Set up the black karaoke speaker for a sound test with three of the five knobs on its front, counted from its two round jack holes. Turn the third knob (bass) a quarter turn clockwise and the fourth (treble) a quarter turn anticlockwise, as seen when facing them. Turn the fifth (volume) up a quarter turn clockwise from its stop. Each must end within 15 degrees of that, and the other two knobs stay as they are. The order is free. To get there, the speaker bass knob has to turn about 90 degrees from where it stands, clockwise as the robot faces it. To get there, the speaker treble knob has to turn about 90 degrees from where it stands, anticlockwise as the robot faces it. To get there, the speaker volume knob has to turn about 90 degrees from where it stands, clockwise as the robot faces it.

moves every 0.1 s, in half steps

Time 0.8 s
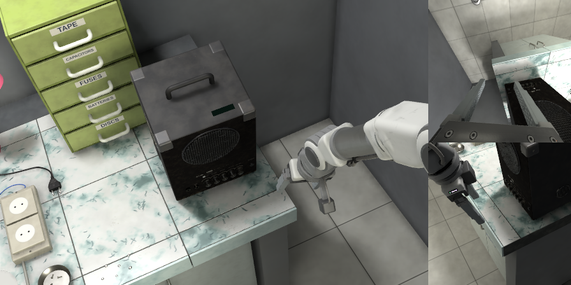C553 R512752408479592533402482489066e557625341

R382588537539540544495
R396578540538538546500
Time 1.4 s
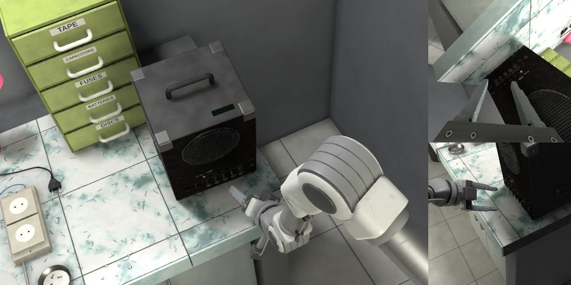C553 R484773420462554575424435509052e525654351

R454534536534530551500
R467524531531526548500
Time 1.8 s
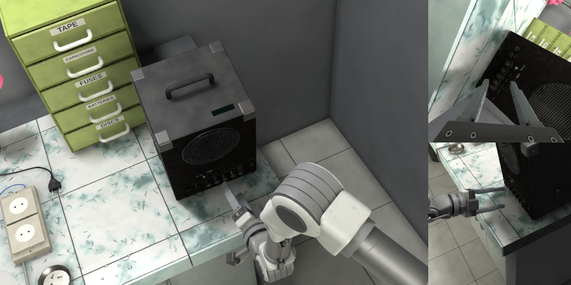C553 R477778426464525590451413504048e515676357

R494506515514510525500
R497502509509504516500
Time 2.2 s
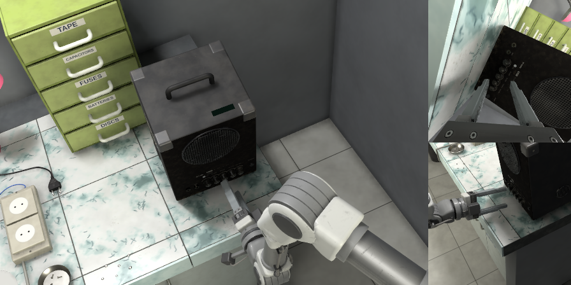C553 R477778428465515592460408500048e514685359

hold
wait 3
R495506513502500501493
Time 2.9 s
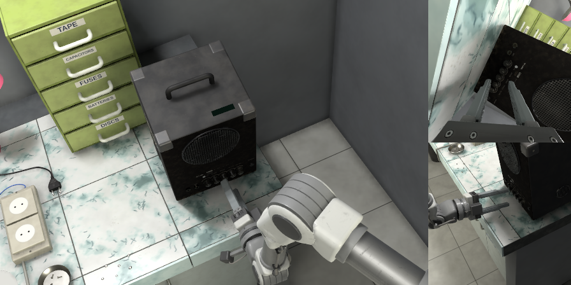C553 R476780431465514593460408499033e514688359

R487510534508500503495
R489506530506500502500
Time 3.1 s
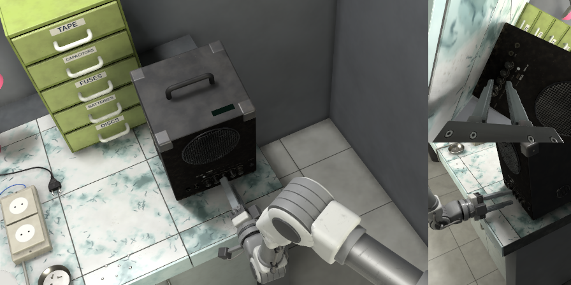C553 R474781434465510593462408496028e514692360

R491502524504500501500
R494500515
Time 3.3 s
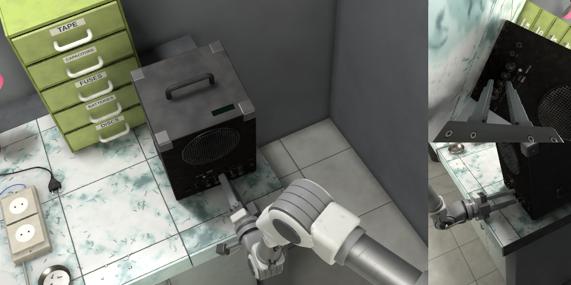C553 R473781437465509593462408494028e514694361

R497502508
hold
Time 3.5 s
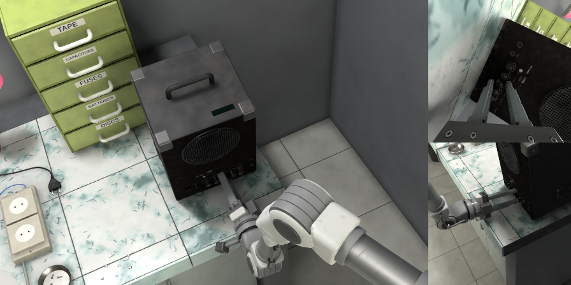C553 R473781438465509593462408494028e514694361

hold
hold
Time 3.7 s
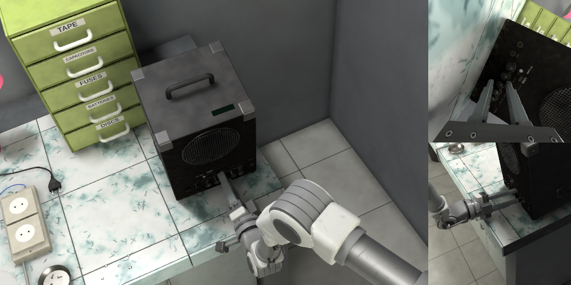C553 R473781438465509593462408494028e514694361

R500498500500500500472
hold
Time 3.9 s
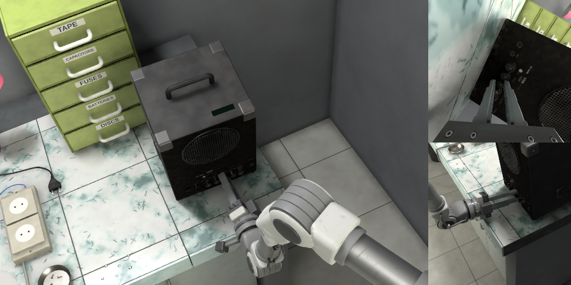C553 R473781438465509593462408494017e514694361

hold
hold
R502502501496502511500
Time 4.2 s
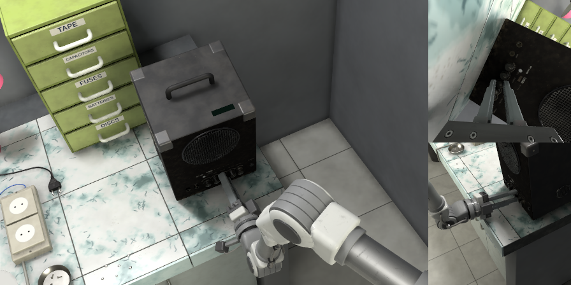C553 R473781438465508593462408494017e514694361

R503502499487504534500
R501502498477506556500
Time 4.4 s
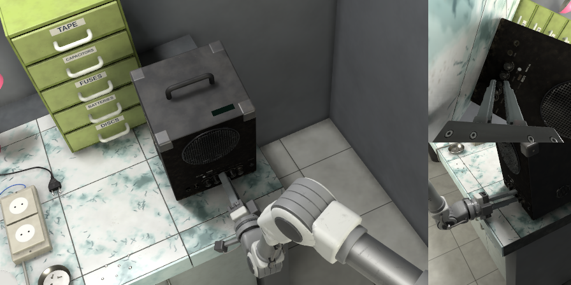C553 R473781438464507593473404497017e515695363

R501502498469508572500
R501502498470508576500
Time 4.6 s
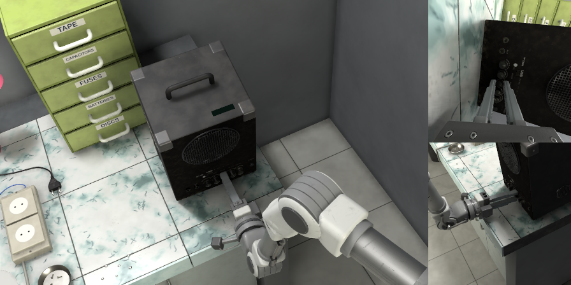C553 R473781438465508593498400508017e519695366

R500502500473506567500
R500502500481504544500
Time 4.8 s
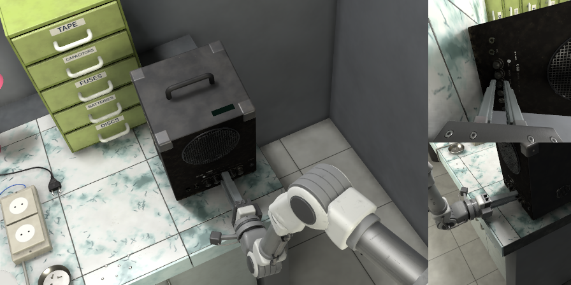C553 R473781438465508593524404517017e523696370

R500502500490502520500
R500502500496500505510
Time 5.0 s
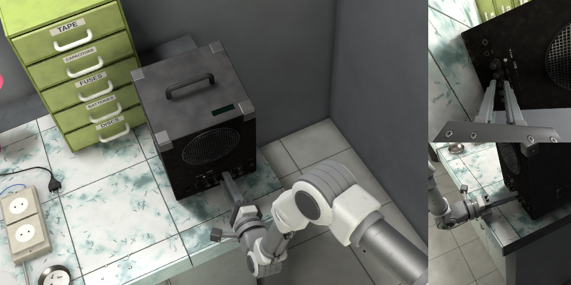C553 R473781438465508593532407520017e524696371

R500502500498500499506
hold
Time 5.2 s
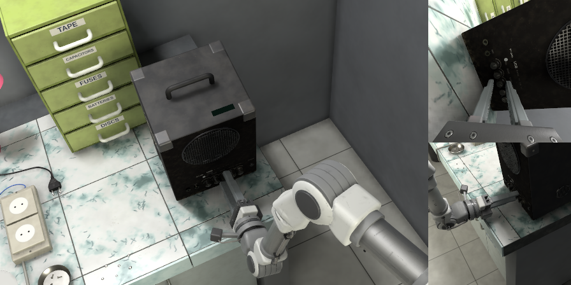C553 R473781438465509593532408521024e524696371

R500498500500500500500
R500500500508498479500
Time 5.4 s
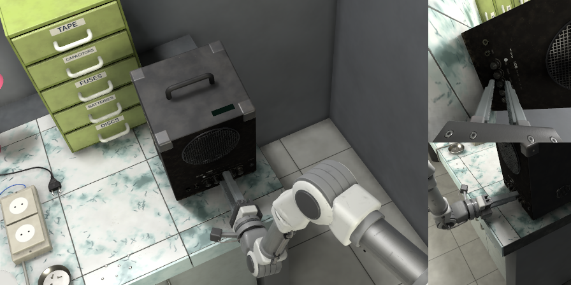C553 R473781438465509593532408521023e524696371

R500500500522494440500
R500500500533492412500
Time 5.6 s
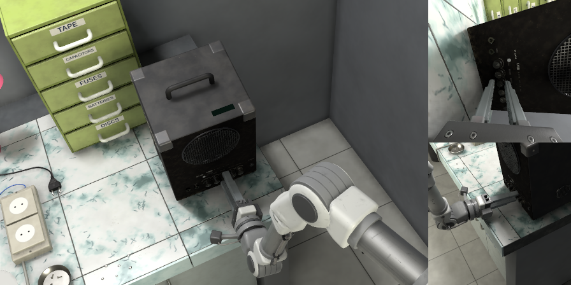C553 R473781438465509593513402514023e522695369

R500498500535492404500e449494449
R500498500528494425500
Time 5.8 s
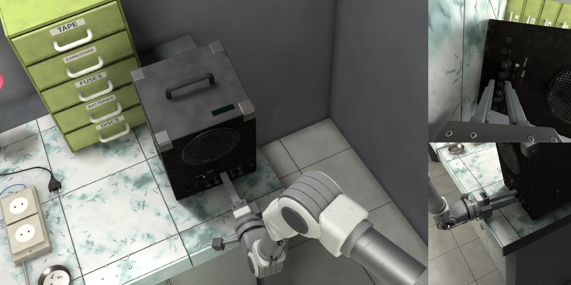C553 R473781438465509593478402501023e516694364

R498498499514496462500
R502500501504500489477
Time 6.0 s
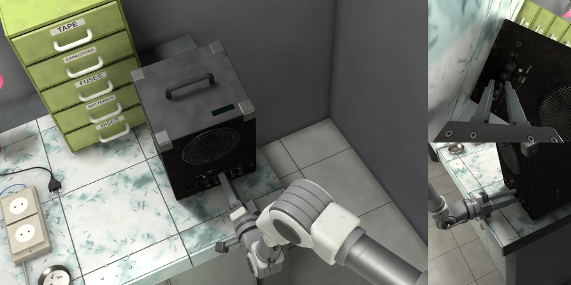C553 R473781438464509593463407494023e514694361

hold
hold
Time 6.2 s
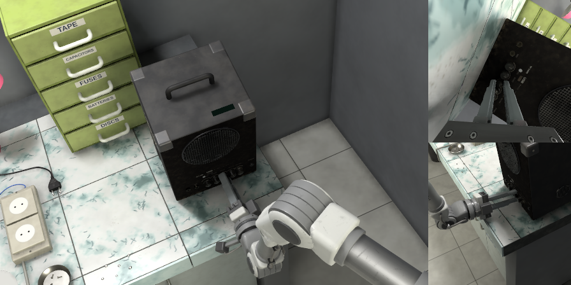C553 R473781438465508593462408494017e514694361

R500502500
R500502500493500512500
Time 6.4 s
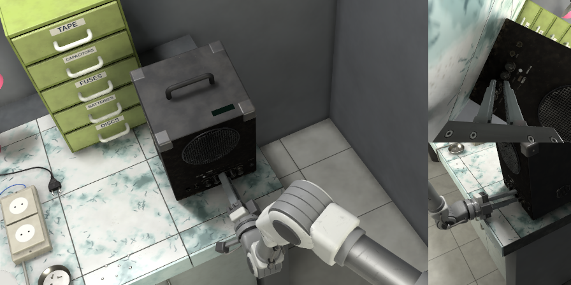C553 R473781438465508593463407494017e514694361

R500502500486502533500
R500502500477506556500
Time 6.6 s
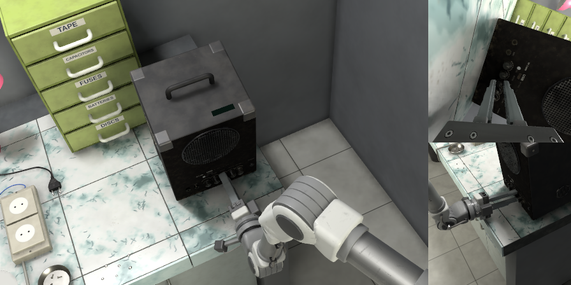C553 R473781438464508593478403500017e515694363

R500502500471508572500
R500502500470508576500
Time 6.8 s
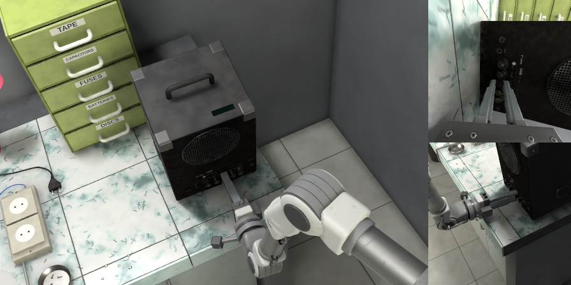C553 R473781438464508593505401510017e519695366

R500502500473506567500
R500502500481504546500
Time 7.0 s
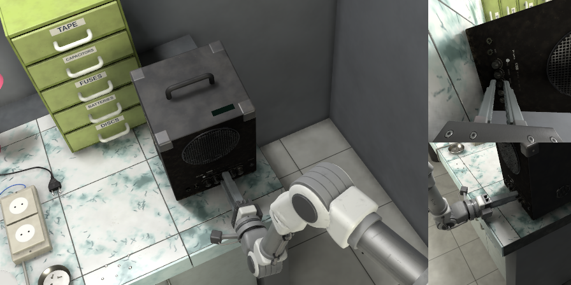C553 R473781438464508593528406519017e523695370

R500502500490502520500
R500502500496502505511
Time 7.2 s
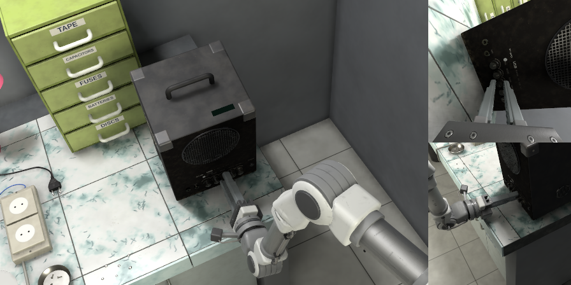C553 R473781438465508593533408520017e524696371

hold
hold
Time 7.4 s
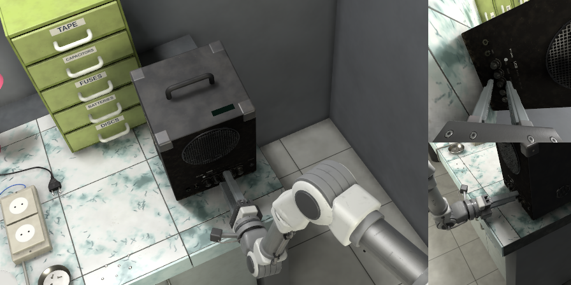C553 R473781437465509593533408521028e524696371

hold
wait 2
R509498503
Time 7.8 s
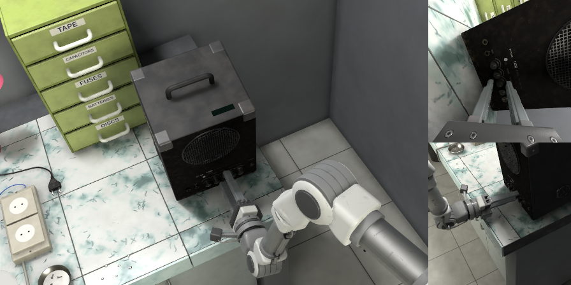C553 R473781438465509593533408521028e524696371

R521498506
R524498509
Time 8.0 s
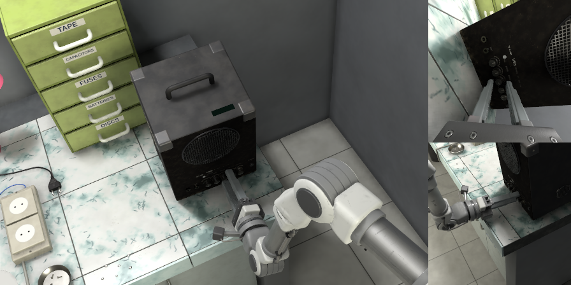C553 R475781438465509593533408521028e525695372

R519498511
R512498509
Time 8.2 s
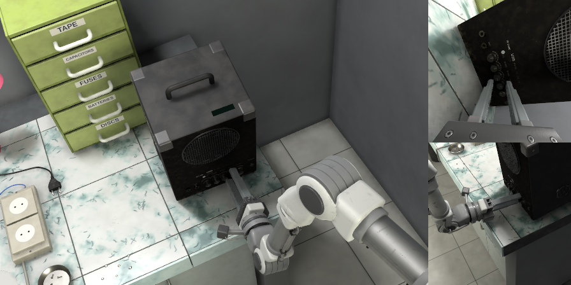C553 R477781439465509593532408521028e526694373

R505500504500500500472
hold
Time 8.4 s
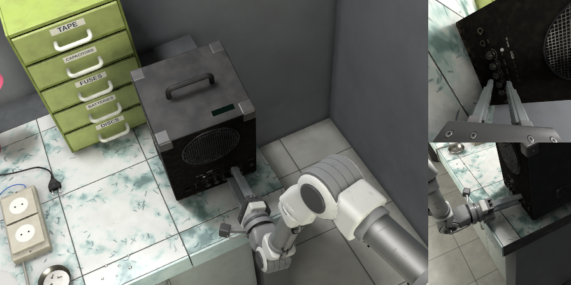C553 R478781440465509593532408521026e527694373

hold
hold
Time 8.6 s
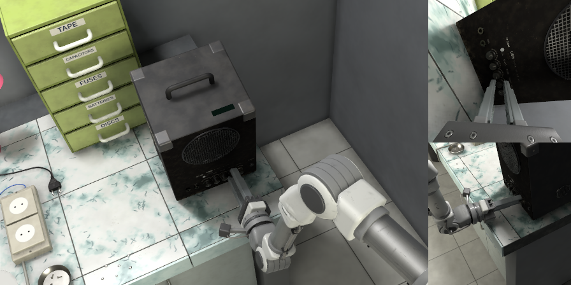C553 R478781440465509593532408521017e527694373

R500500500501500496500
R500500500508498477500
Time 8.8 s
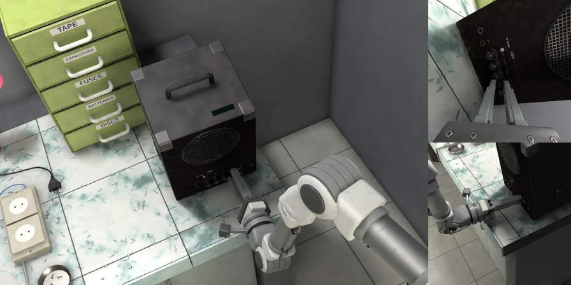C553 R478781440465508593532407520017e526695373

R500500500517496455500
R500500500522492434500
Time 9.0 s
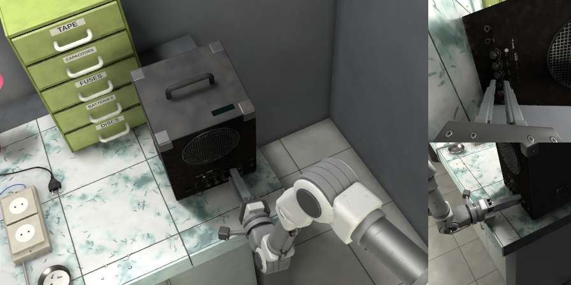C553 R478781440465508594517403514017e524695371

R500500500527492422500e459490461
R500500500525492426500
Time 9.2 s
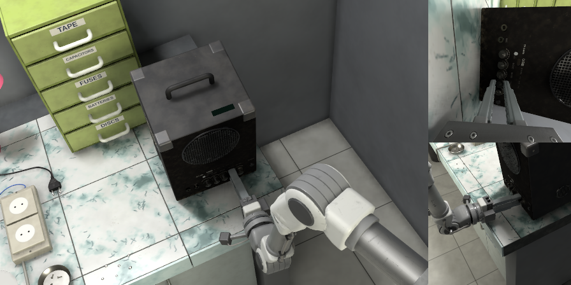C553 R478781440465508593489401504017e520694367

R500500500520494441500
R500500500511498466500
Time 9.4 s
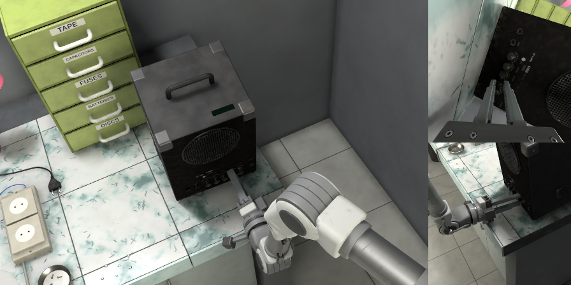C553 R478781440465508593467406496017e517693364

R500500500502500488510
R500500500501500498506
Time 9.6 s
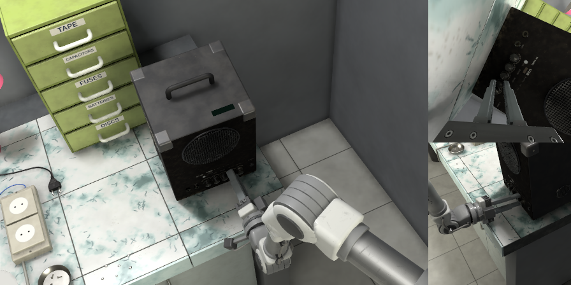C553 R478781440465508593462408494017e516693363

hold
hold
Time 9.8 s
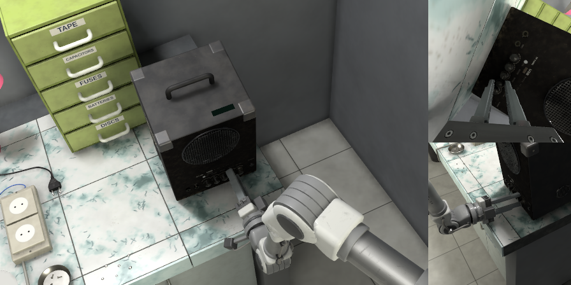C553 R478781440465508593462408494023e516694363

R500500500495500507500
R500500500483504541500
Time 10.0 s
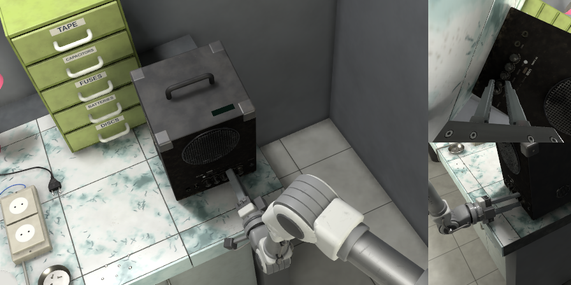C553 R478781440465508593463407495023e516693363

R500500500471508577500
R500500500465508594500
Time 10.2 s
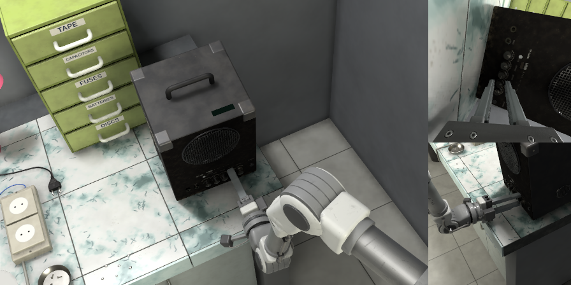C553 R478781440465509593490401506023e520693367

R500500500466508592500e545506540
R500500500478504558500
